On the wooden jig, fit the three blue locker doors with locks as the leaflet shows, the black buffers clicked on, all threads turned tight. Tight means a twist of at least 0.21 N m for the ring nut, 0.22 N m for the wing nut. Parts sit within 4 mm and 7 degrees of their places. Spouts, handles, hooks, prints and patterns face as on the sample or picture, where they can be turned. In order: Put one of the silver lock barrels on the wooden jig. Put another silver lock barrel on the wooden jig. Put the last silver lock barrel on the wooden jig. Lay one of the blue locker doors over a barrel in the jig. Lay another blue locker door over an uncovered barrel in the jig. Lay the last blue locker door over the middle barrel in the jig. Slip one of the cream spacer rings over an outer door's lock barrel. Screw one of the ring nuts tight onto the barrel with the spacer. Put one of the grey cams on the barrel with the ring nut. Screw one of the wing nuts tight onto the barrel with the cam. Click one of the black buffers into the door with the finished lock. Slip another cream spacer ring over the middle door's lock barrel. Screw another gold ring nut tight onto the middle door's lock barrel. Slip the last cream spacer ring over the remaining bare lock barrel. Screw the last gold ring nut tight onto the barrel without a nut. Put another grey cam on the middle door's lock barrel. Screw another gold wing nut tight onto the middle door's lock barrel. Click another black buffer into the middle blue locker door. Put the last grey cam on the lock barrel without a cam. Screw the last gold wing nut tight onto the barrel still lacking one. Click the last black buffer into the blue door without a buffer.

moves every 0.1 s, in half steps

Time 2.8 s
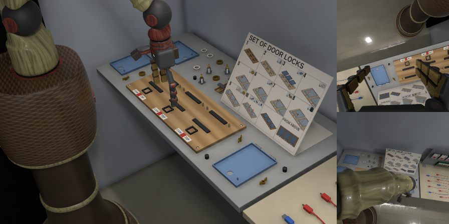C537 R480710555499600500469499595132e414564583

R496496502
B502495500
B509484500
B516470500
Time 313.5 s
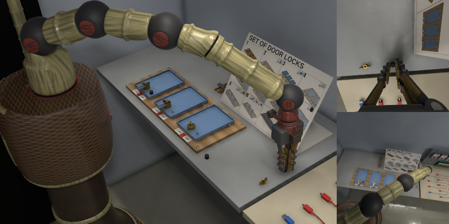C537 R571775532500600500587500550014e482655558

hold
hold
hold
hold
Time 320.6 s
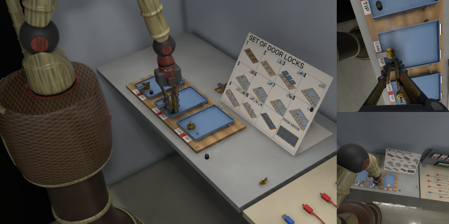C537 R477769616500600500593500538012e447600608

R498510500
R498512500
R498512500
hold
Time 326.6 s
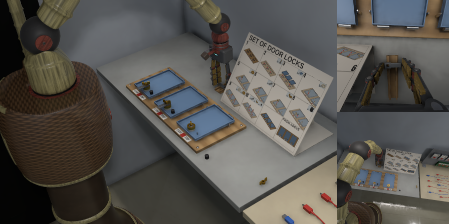C537 R530774658500600500440500580058e466625629

R498496498500500500460
hold
R500496498502500500460
R500496496502500500490
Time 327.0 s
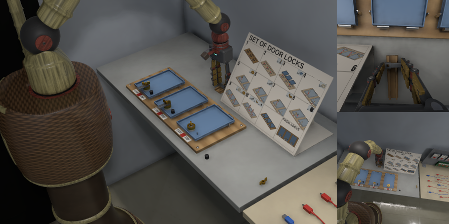C537 R530774658500600500440500580051e466625629

R498496496500500500490
R498496498500500500490
hold
hold
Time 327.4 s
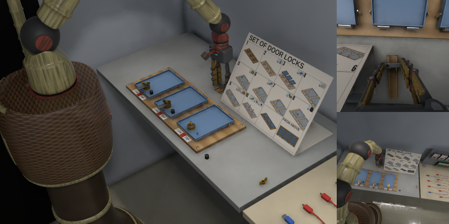C537 R530774658500600500440500580051e466625629

hold
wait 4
R498482498
R498464498
R494434496500498500500
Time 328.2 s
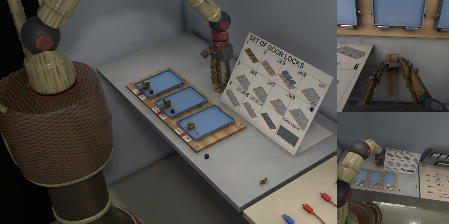C537 R530771658500600500440500580051e465623629

R483416491500494500500
R461418481500478500500
R435440465500462502500
R429468435500448502500
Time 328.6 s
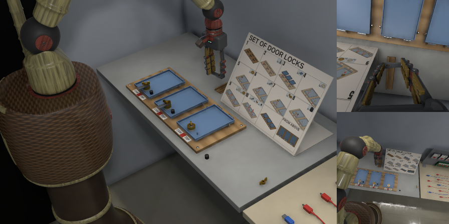C537 R523756654500600500429500571051e457608625

R437486410498440502500
R444498394498434502500
R452500391498434500500
R454500389498434500500
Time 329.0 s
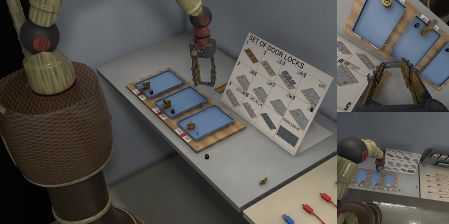C537 R512755637500600500407499537051e452600615

R454498389498434500500
R456496391498434500500
R456498389498434500500
R456498389498434500500
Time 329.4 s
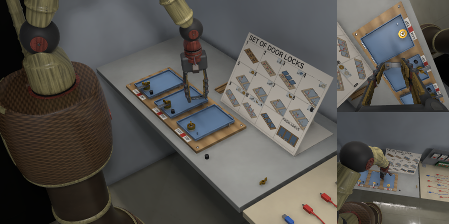C537 R502755612500600501401500484051e449595602

R454502391498438500500
R459508399498452500500
R463518410498466500500
R476524440498482500500
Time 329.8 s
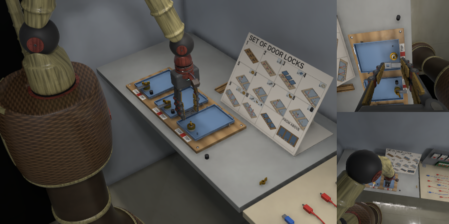C537 R493757591500600501413500450051e446594590

R488524469
R495514490
hold
R498496500500500500500
